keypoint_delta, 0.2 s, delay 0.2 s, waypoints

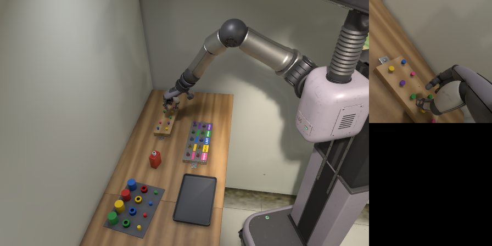R -108 803 1016, -4 100 0, -100 -4 9, 11, tips 13 22 105, 13 56 105, 6 36 61, -8 33 55. Base. Camera 889, -4 66 75, 100 6 0

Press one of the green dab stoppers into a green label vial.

R493509504498499501498499499t500500500i500501500m500500500r500500499 B500500500
